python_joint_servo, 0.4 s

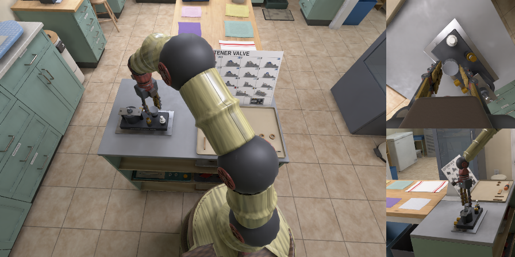R joints -16 26 28 76 0 50 166, 656 179 101, 0 0 -100, -50 87 0, 50. Torso joints 265. Camera 45 172 861, 49 -17 -86, -32 -95 0
arm.servo_j([-0.278, 0.450, 0.486, 1.333, -0.002, 0.871, 2.902])
arm.gripper.move(0.050)
torso.move(0.265)

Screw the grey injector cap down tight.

arm.servo_j([-0.276, 0.445, 0.487, 1.336, 0.003, 0.868, 2.364])
